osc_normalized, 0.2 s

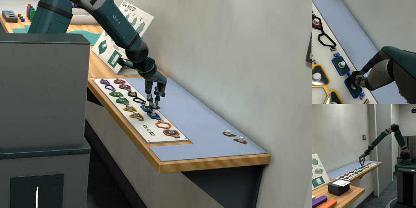R 267 -479 52, 2 -4 -100, 37 -93 4, 2, tips 15 34 125, 16 57 126, 7 45 64. Base. Camera -1331 217 653, 86 -38 -33, -37 -92 11

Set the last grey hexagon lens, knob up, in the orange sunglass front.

[-0.020, 0.001, -0.002, 0.000, 0.000, 0.000, 1.00, 0.000, 0.000, 0.000, 0.000, 0.000, 0.000, 0.000, 0.000, 0.000, 0.000, 0.000, 0.000]
